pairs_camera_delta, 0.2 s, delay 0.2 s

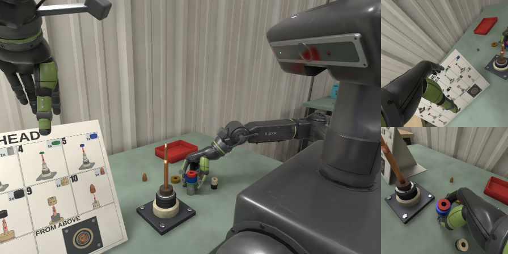R 2 184 731, -24 95 -17, -90 -16 41, 25, tips 15 25 124, 24 64 126, 6 65 125, -10 42 56, -22 42 51. L -242 -17 389, -5 95 31, 42 30 -86, 96, tips 15 12 123, 21 -106 124, 4 -106 125, -13 -107 122, -28 -104 102. Base. Camera 429, 3 -95 -30

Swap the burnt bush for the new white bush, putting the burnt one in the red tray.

R: position x=+1 y=-37 z=-11 grip=+46 thumb thumb_x=+0 thumb_y=-22 thumb_z=-1 index index_x=-1 index_y=+26 index_z=-1 middle middle_x=+0 middle_y=+24 middle_z=+0 ring ring_x=+0 ring_y=-1 ring_z=+6 little little_x=+0 little_y=-2 little_z=+5 | L: position x=+0 y=+0 z=+0 | base forward=+0 left=+0 turn_left=+0.0
